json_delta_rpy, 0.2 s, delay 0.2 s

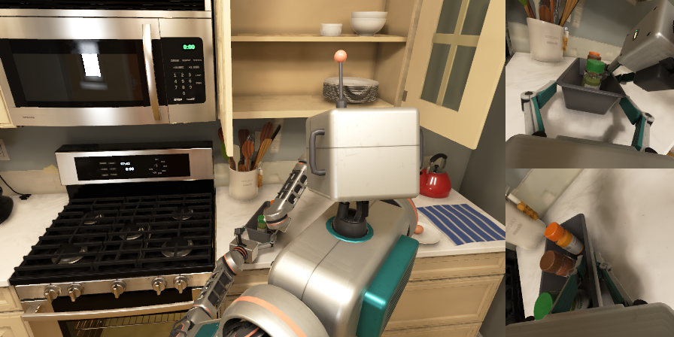R 488 -408 51, 38 -67 -64, -92 -23 -31, 22. L 517 -301 48, 24 -96 -12, -97 -24 0, 134. Camera -154 586 875, 56 -71 -43, -78 -63 1

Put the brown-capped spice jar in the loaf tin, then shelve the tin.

{"right": {"position": {"x": -0.1, "y": -0.1, "z": 0.0}, "rotation": {"roll": 0.1, "pitch": 0.0, "yaw": 0.1}, "grip": 0.00}, "left": {"position": {"x": 0.0, "y": 0.4, "z": 0.0}, "rotation": {"roll": -0.1, "pitch": 0.0, "yaw": -0.1}, "grip": 0.69}}
